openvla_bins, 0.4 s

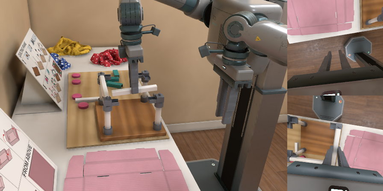R -33 -25 1021, 3 89 46, 22 45 -87, 19. L 230 59 838, -4 89 45, -20 -45 87, 31. Base. Camera 640, 4 -89 -45

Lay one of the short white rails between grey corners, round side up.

128 129 128 128 128 129 0 128 128 128 128 128 128 61 128 128 128
